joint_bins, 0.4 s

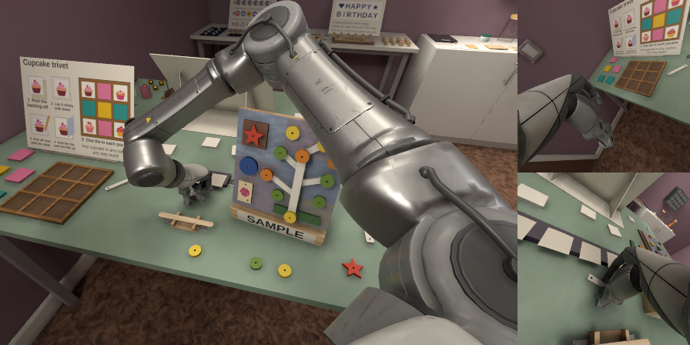R joints 98 41 -110 92 -101 85 -38, 606 -189 3, 0 0 -100, 34 -94 0, 0, tips 18 40 122, 19 65 123, 7 47 74, -11 44 66. L joints 121 77 -113 131 71 -63 92, 605 242 242, 0 0 -100, -99 -17 0, 24, tips 15 -23 122, 17 -79 123, 6 -47 80, -11 -43 71. Torso joints 614. Base. Head -36 42. Camera 123 -49 520, 60 -44 -67, -59 -81 0

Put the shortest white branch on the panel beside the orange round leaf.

133 133 129 131 132 132 126 0 128 128 128 128 128 128 128 129 125 128 129 126 128 128 128 129 128 128 128 59 128 128 128 128 128 128 128 128 128 128 128 128 128 128 128 128 128 128
